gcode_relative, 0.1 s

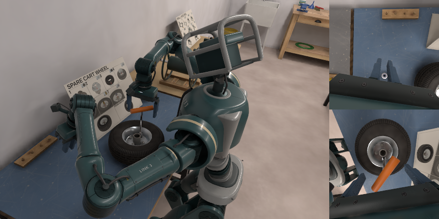R 320 20 209, 0 0 -100, 100 6 0, 110. L 445 335 191, 32 9 -94, -16 -98 -14, 17. Base. Camera -83 836 844, 29 -78 -56, -91 -40 10

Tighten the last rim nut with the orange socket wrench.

T1 G91 G1 X0.0 Y0.0 Z0.0 A-0.2 B0.1 C13.3 S109.6
